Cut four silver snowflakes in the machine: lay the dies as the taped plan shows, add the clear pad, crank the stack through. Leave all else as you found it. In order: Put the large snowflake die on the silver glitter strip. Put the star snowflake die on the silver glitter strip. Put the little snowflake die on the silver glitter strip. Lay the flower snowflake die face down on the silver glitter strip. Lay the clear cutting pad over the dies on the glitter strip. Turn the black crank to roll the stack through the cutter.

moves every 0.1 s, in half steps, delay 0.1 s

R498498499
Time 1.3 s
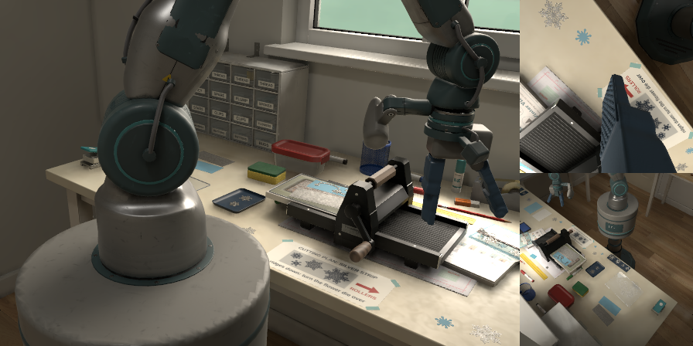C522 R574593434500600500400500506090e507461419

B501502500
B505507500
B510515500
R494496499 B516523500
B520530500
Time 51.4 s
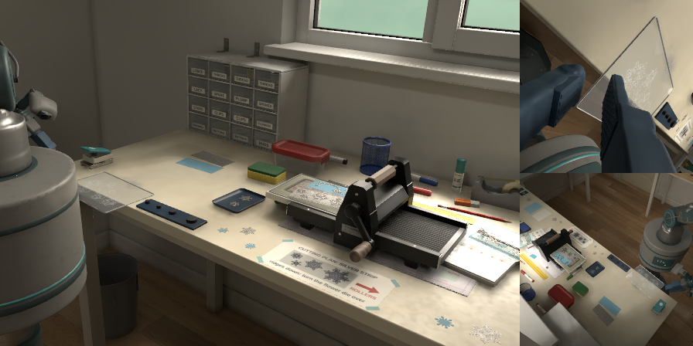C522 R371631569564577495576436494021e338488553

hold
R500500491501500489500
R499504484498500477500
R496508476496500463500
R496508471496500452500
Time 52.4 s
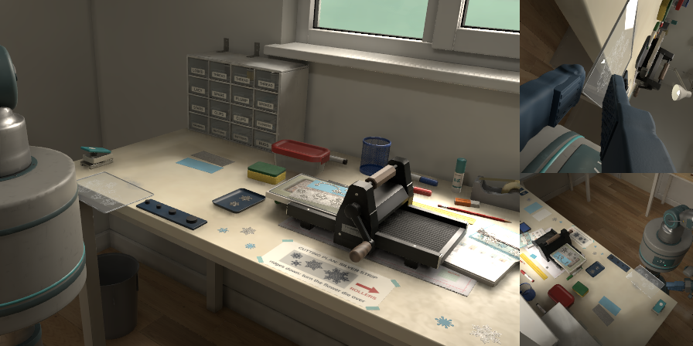C522 R369634560595530492530405498021e314517559

R501514498496500452500
R512510497498500466500
R526506497500498482500
R537500496
R540498495498500499500
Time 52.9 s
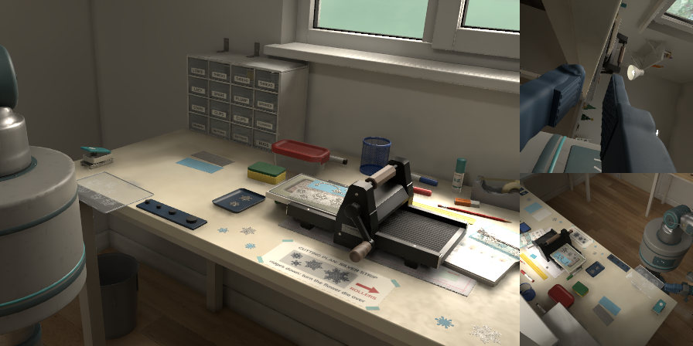C522 R371638560600500492500400500021e308542563

R540498495
R536500495
R527504495
R515506496
R508506497
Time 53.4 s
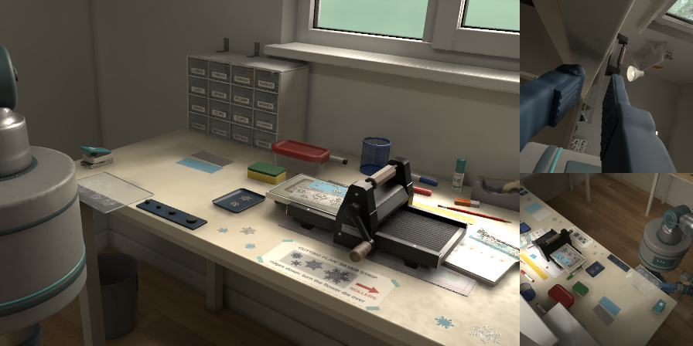C522 R379638559600500492500400500021e313543567

R503506499
hold
R501500498500500500479
hold
hold
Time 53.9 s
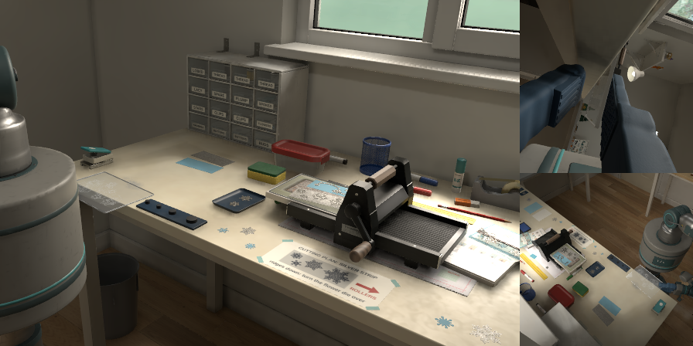C522 R380639559600500492500400501015e314544567

hold
hold
hold
R503488499501500498500
R507474499500500496500
R520450500500500496500
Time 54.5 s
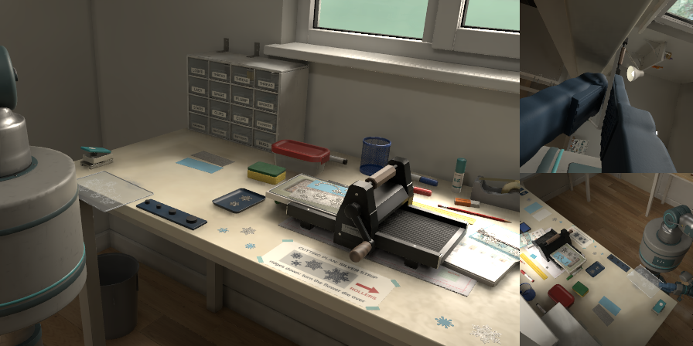C522 R380638559600499492500400500002e314544567

R535428501500500496500
R551410504500500496500
R566406505
R589418504
R608434500
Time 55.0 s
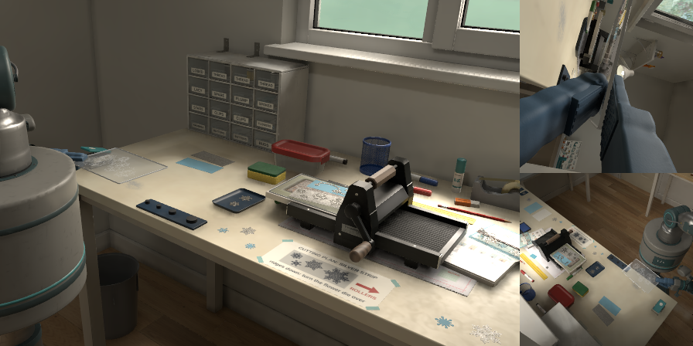C522 R391620561600497492497400500002e323528569

R630454497
R639466495
R646474491
R645478484501498498500
R643486473
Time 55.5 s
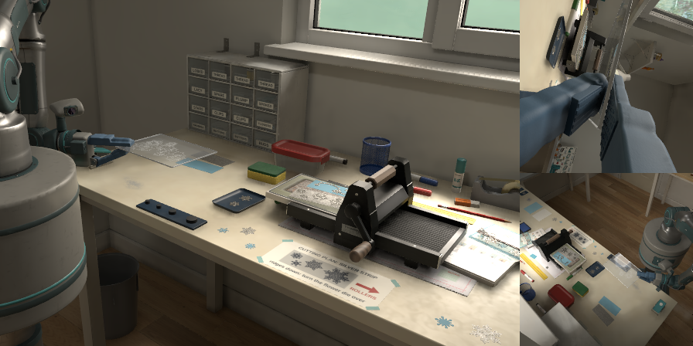C522 R425610561600497492497400500002e355518577

R640494462
R638498457498498499500
R638500457
R637500458500498500500
R635500462501498498500
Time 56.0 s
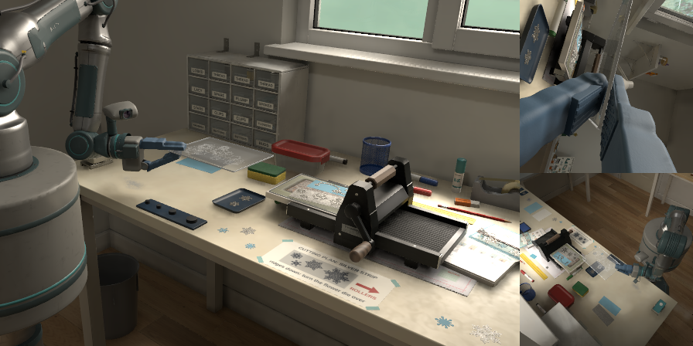C522 R460609552600497494497400501002e397518574

R633500466
R632500469501498498500
R624498477500496500500
R615496481
R602498486500498500500
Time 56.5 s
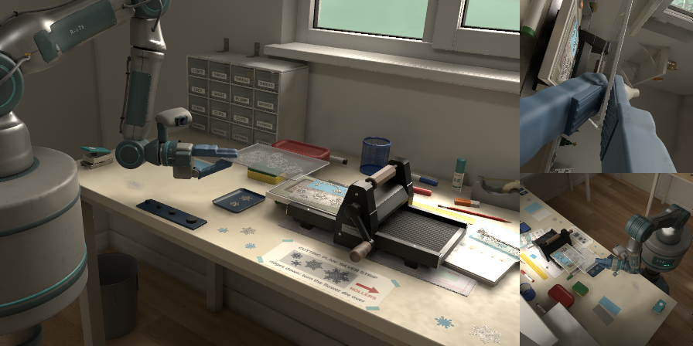C522 R493609545600497496497400500002e432516555

R589506489502498501500
R566526491501498503500
R545544488
R525550490
R515546492
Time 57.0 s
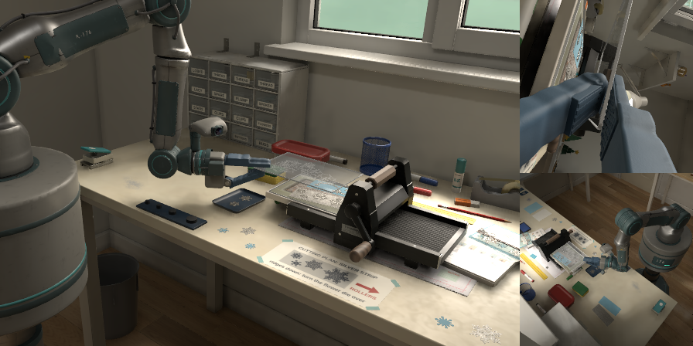C522 R511615542600499497499400500002e445519543

R506530492
R503518495
hold
hold
hold
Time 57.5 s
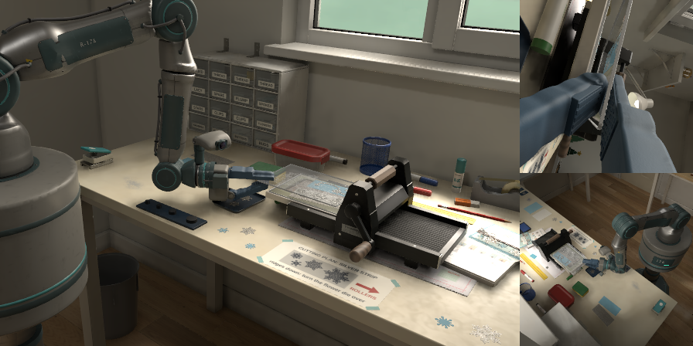C522 R513621541600499497499400500002e448527543

hold
hold
R496496498
R495496497
hold
R496496498
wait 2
R501496498500500500500
R503498495501500503500
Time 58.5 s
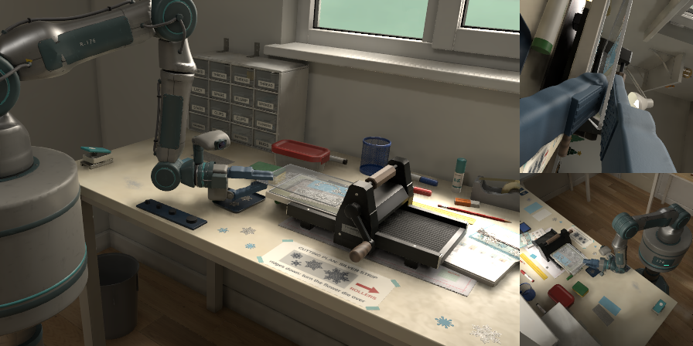C522 R512621541600499497499400500002e448527543

R506500492503500504500
R507500490503500504500
R505500494
R502500496502500501500
R499500497502500501500
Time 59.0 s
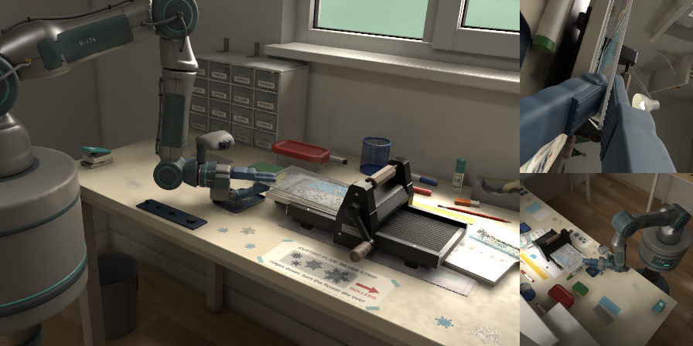C522 R514622540600502497502400499002e449525541

hold
hold
R497498496500500500510
hold
hold
hold
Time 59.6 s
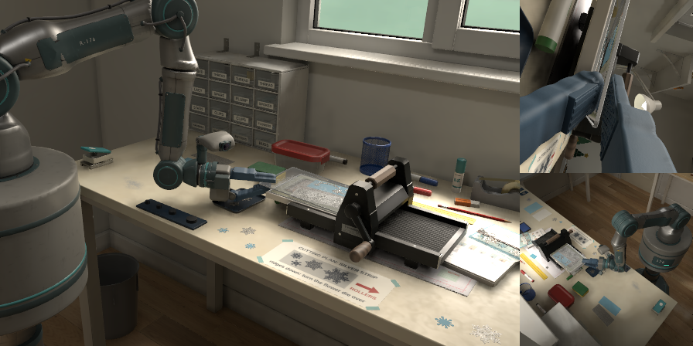C522 R514622540600503497503400498011e449525541

R501502498
hold
hold
R487496499
R474496499
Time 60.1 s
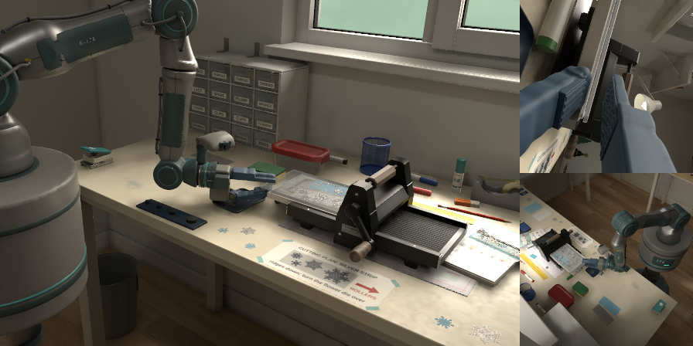C522 R514622540600503497503400498016e449525541

R458496500
R449496500
R449490500
R454484498503502499503
R473482501507508499500
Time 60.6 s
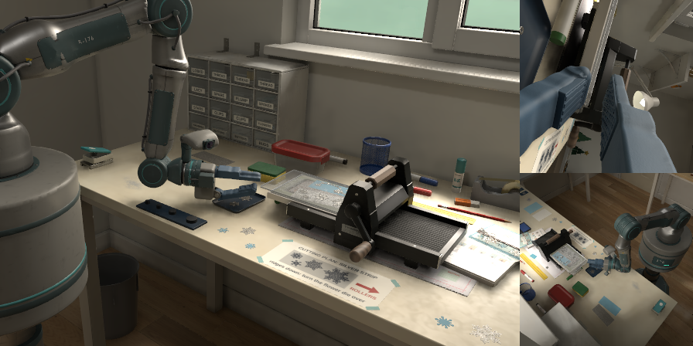C522 R503621540600503497503400498016e445525546

R491484500516516499510
R505480503533530496500
R509476504547540494507
R508474506556548493500
R509478504561550493506
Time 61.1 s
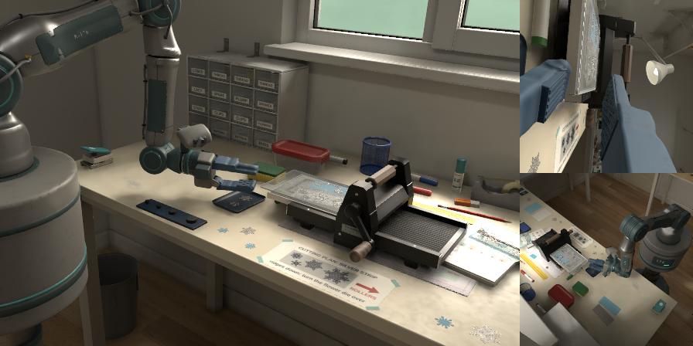C522 R503617541597504476497404472033e438520552

R507480503564550490500
R506486505564548490505
R504488506564548490500
R504490506564548490505
R505492504564546490500
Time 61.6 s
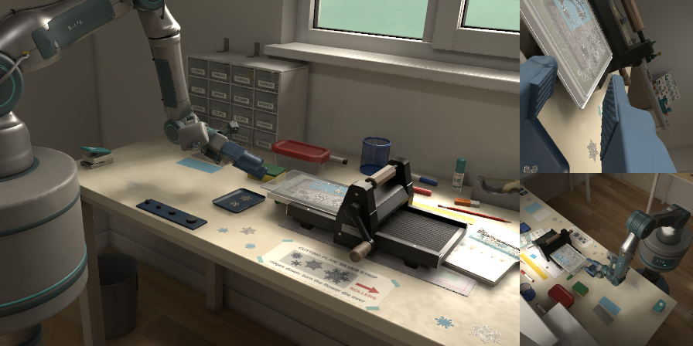C522 R505614543581520444470433432048e431512553

R504496506564546490505
R504498506562546490500
R503500508562546491506
R503502508562548491500
R504502511562550491505
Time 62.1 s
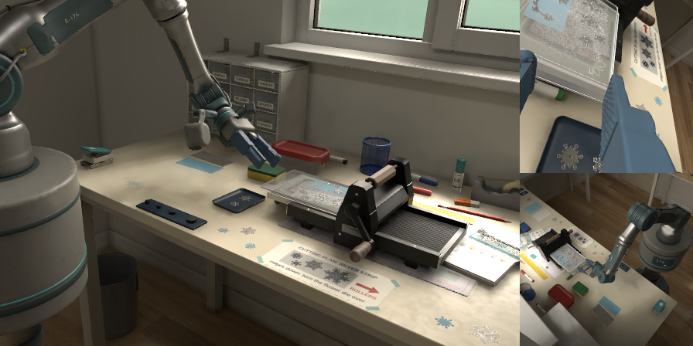C522 R506614545558548435436477426060e431505548

R503504512560552491500
R503506512557552492505
R503508512557552492500
R503508512554554492505
R503508512554554492500
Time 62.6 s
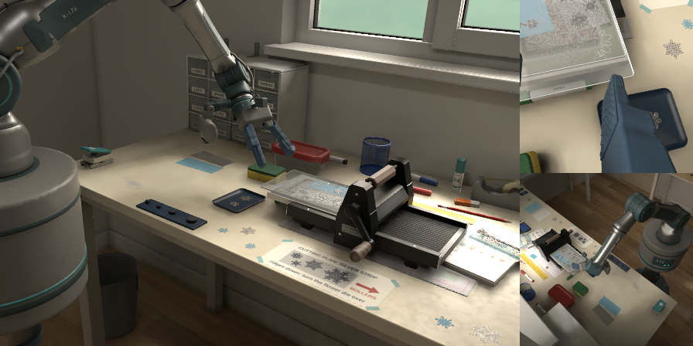C522 R508616548535576445409514461074e434499540

R503510512552556493505
R505510513551558495500
R507510514548558496506
R506512516548560496500
R506514516546562495503
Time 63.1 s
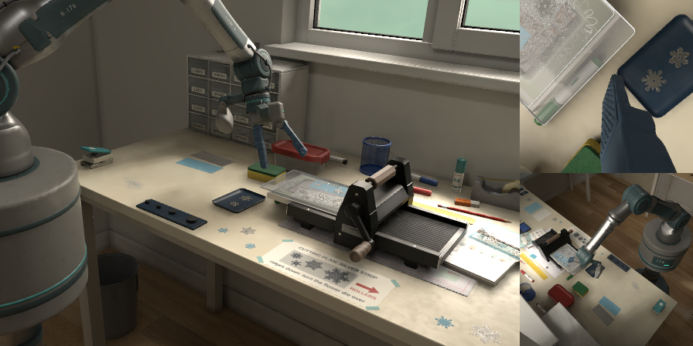C522 R509619552517594470405524518087e439495531

R507520512541556497500
R510526507531546499500
R510534498520528500500
R510538494509512500500
R506534492
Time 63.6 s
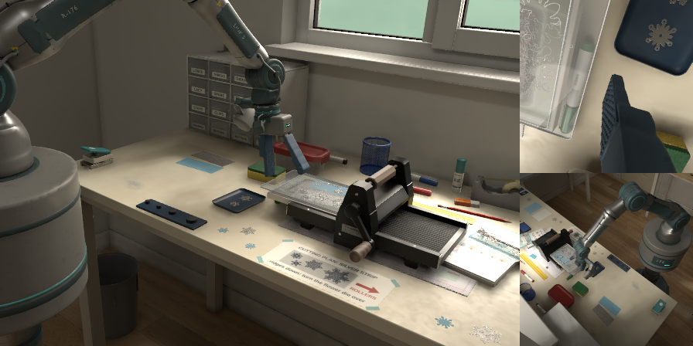C522 R512627554510599491420514559090e443497525

R505522494501500498500
hold
hold
hold
R498498499
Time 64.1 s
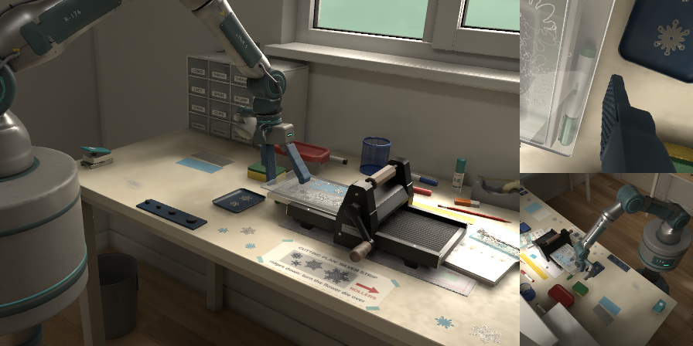C522 R513631553511599491421514559090e446500525

hold
hold
R503496495
R506494492
R512492488
R515492487
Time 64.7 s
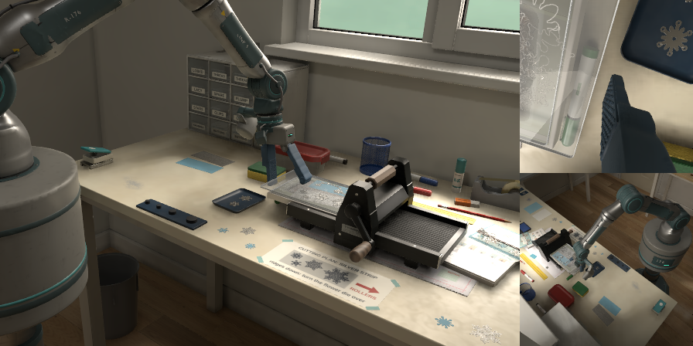C522 R514631553511599491421514559090e446500524

R517492484
R515492483
R517492484
R518492484
R518494484
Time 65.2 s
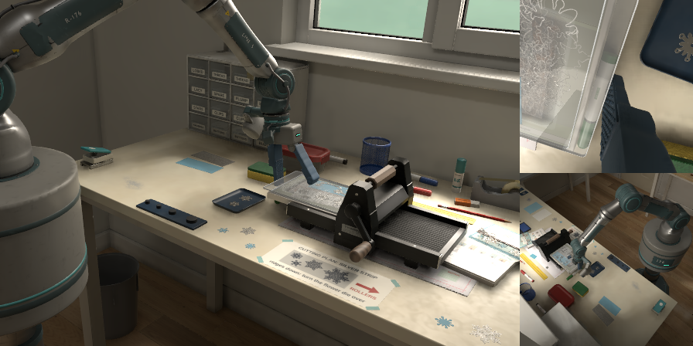C522 R518629549511599491421514559090e448501522

R517496482
R517496482
R520496481
R518496484
R514496489
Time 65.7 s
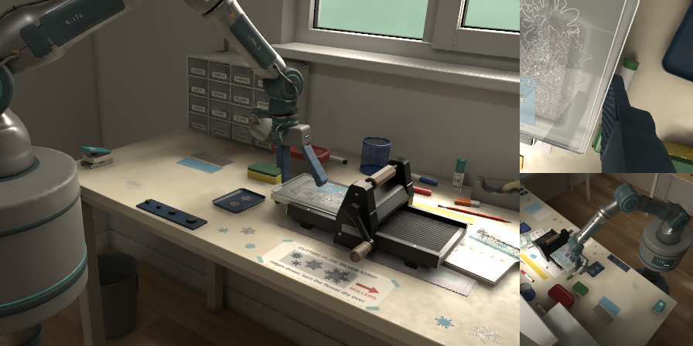C522 R523629546511599492420514559090e450503520

R509496491
R506496492
hold
hold
R500492496
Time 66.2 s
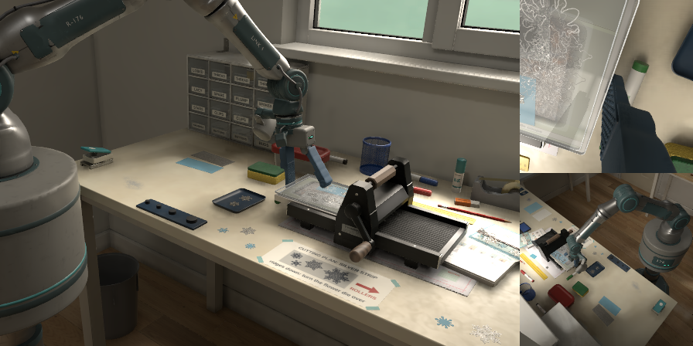C522 R525629545510599492420513559090e451504519

R496484500
R491464505
R488446503501500498500
R488452492505506503500
R495472473511514510489
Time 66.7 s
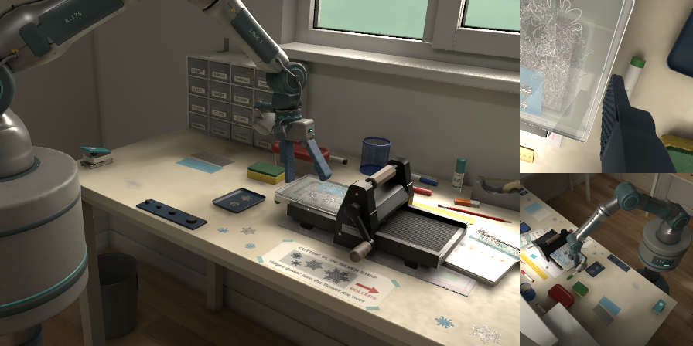C522 R524624545511599492421514559090e449499518

R500482445520528518500
R503478424528538524480
R502470410538544527500
R503470409544546525490
R505474410548546525500
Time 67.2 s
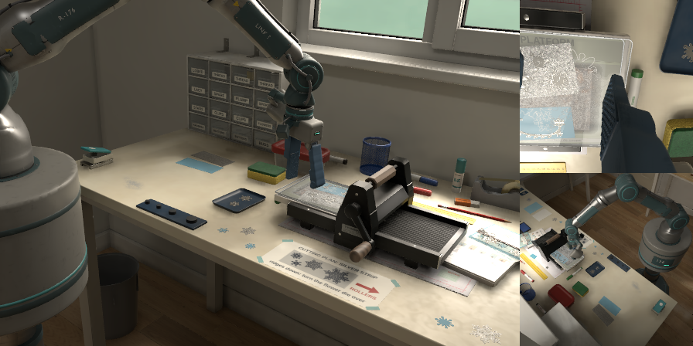C522 R524617531496599510437489577070e452497504

R505478410552546522491
R508482409555546519500
R509484407557546516491
R510488408558548512500
R512492408561548507491
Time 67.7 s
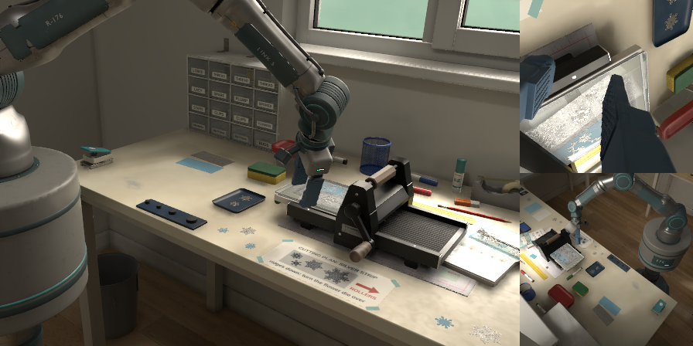C522 R526612509491583556476444579042e456500477

R515496408561550502500
R516500406560550500491
R517504404558552494500
R517506404555554491492
R518508407550554488500
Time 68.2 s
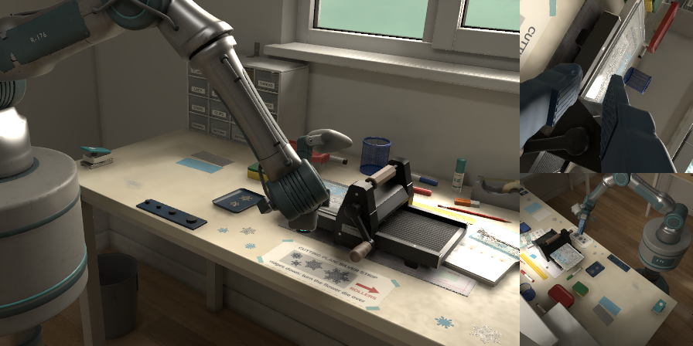C522 R531612485522543587505410543023e457512450

R518510411544552487497
R513510431532542489500
R507506452519528491500
R503500479509514495500
hold
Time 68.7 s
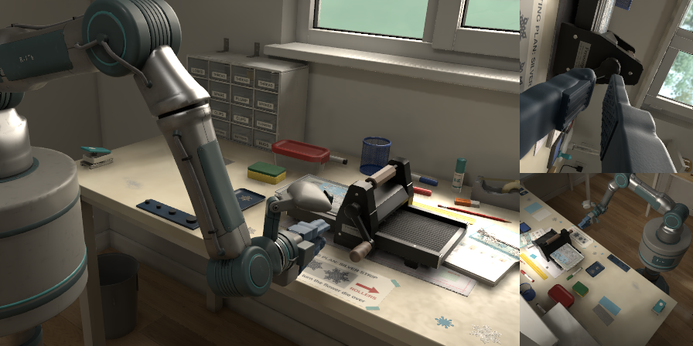C522 R534614465557510581506401509012e455525435

hold
R498498504500500500500
hold
R506496501500500500506
R523490498497502501500
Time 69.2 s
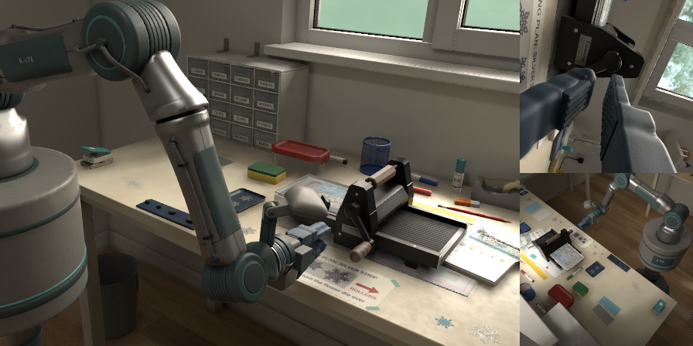C522 R535615464559509580506400507012e455526434

R550486493495504502520
R575480487494506504500
R588478486494506504513
R591480490494506504500
R584484504495506502500
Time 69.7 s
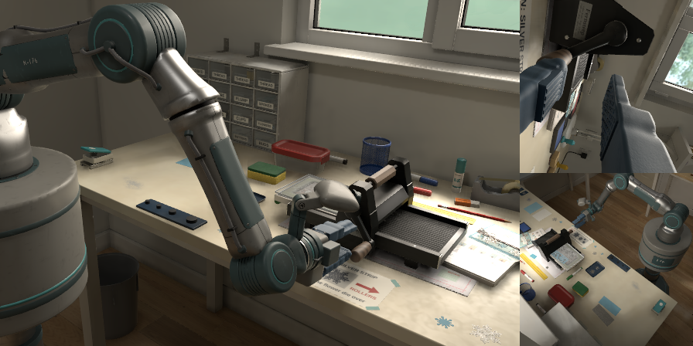C522 R548612462561513578508401510044e457527437

R571490523
R555494533497504501500
R538498531
R510514531499498502500
R471550537496490503500
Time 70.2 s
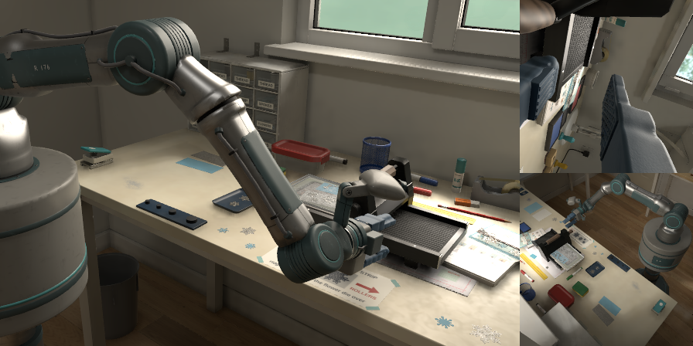C522 R565610466563516576510401513044e462532443

R439570549496482503500
R423564556501476503500
R409538566507474499500
R397510573514474493500
R392478579521480488500
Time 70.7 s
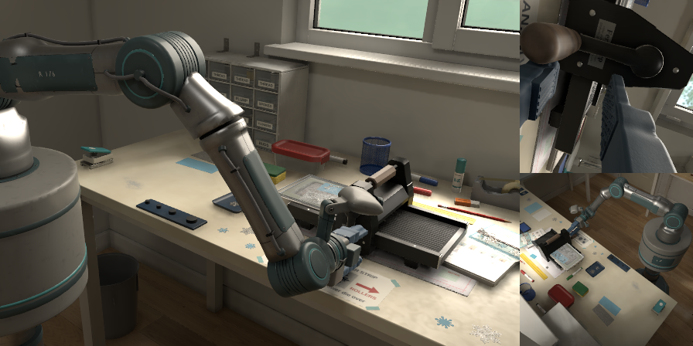C522 R552623478551516585509401514043e463538445

R395452581524488487500
R414426570525498485500
R441402550523508484500
R473390525521516488500
R498384508515522492500
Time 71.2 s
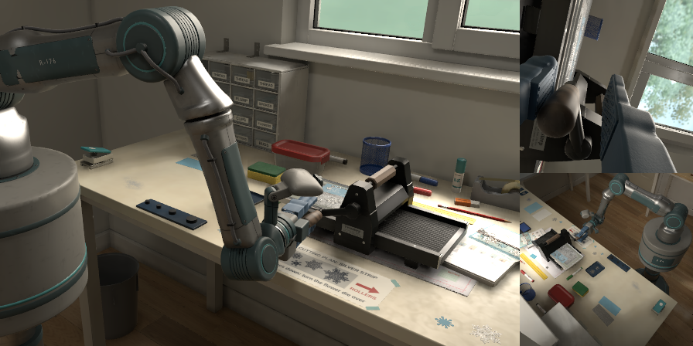C522 R530611494547495588497400495044e463527449

R521386488509526495500
R543390469500526500500
R561408451493522506500
R574430437489518508500
R583464431489512510500
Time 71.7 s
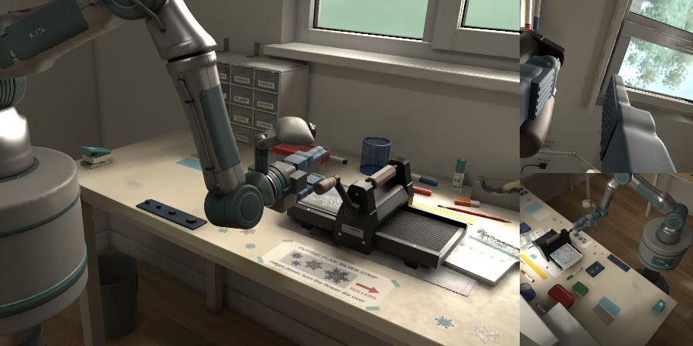C522 R536584491563490577494401492044e455505454

R590494427487508509500
R596524424487504509500
R600552419487502509500
R583582431485492508491
R546614458477476507500
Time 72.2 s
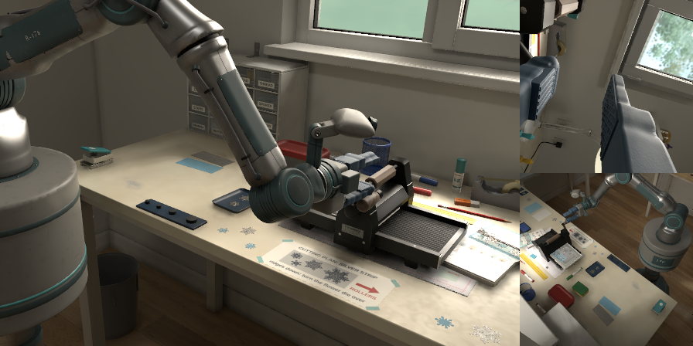C522 R559585473567503574502400502043e456511448

R506626487458468491500
R475616510435466465500
R453600529419466442500
R437600539412464434500
R427592547417460432500
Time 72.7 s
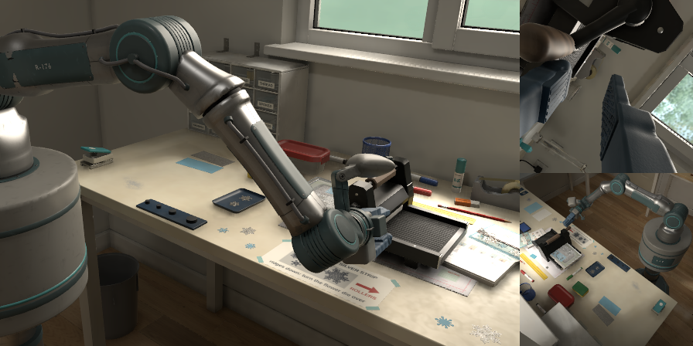C522 R561611470551526582479411541033e462531444

R421586551424456431500
R423574550430458434500
R427564547431464434500
R446544534446474450465
R474526517472486476500
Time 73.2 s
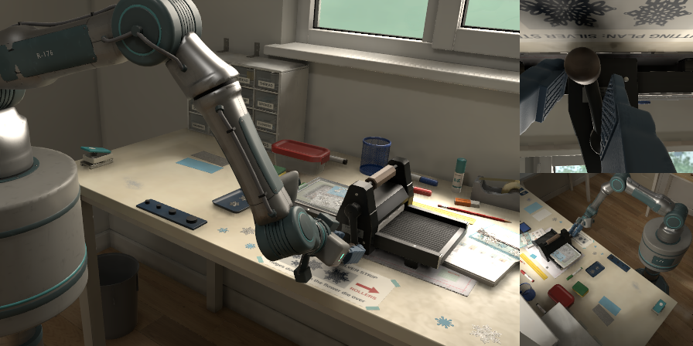C522 R545630480550546573425481563036e461522450

R496508503
hold
R497500501
hold
hold
R482490514530500534500
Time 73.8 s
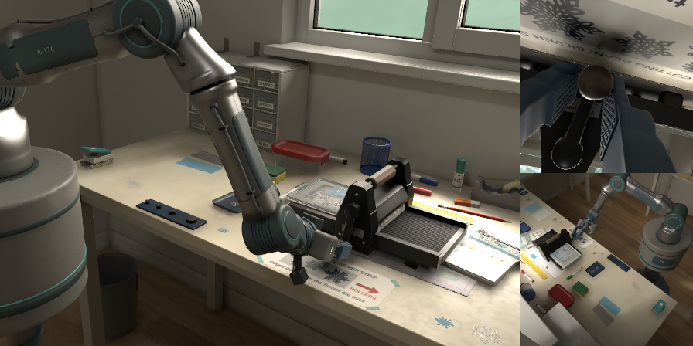C522 R543634482551549570420498560025e461520452

R467478529561502568500
R460464534582504589500
R462454533584506593500
R467446529582508589500
R473440525575508584500
